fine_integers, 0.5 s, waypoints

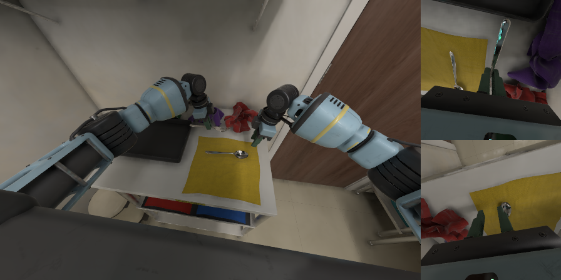R 574 -115 73, 1 16 -99, -100 1 -1, 29. L 643 87 63, 0 -26 -97, 100 -5 1, 6. Base. Head 8 50. Camera 177 11 518, 64 9 -76, 15 -99 0
57424,-11487,7283,-21175,21442,1660,2923,64282,8746,6265,21336,20214,-2666,639,0,0,0,1461,8665

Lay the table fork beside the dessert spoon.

59170,-16486,7483,-21330,21601,1487,2923,58928,3915,6265,21322,20240,-2674,401,-2,-12,0,1461,8665
